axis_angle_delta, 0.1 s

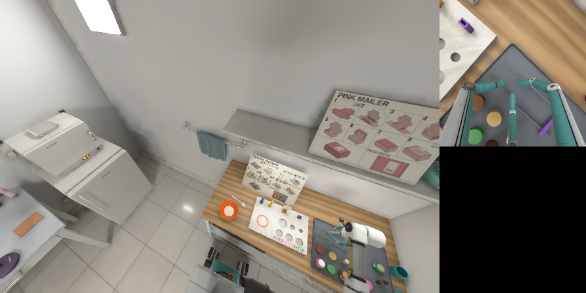R 515 -577 60, 20 9 -98, 15 -99 -6, 27, tips 0 -21 199, 17 10 199, -17 10 200. Base. Camera 53 17 1163, 62 25 -74, 36 -93 -1

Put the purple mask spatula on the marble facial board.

position: -0.5 -3.9 -0.3; rotation: 0.30 0.67 -0.68 15.5; gripper: 2.8; thumb: 0.0 0.0 0.0; index: 0.0 0.0 0.0; middle: 0.0 0.0 0.0
base: 0.0 0.0 0.0
